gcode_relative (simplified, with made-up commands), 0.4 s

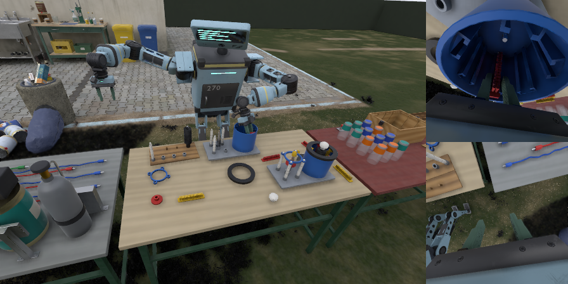R 223 -709 329, 0 0 -100, 0 -100 0, 55. L 454 108 139, 40 24 -88, -51 86 0, 23. Base. Camera 1400 -396 833, -77 22 -59, 24 97 4

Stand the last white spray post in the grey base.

T1 G91 G1 X0.0 Y0.0 Z0.0 A0.0 B0.0 C0.0 S33.7
T2 G91 G1 X0.0 Y0.0 Z4.0
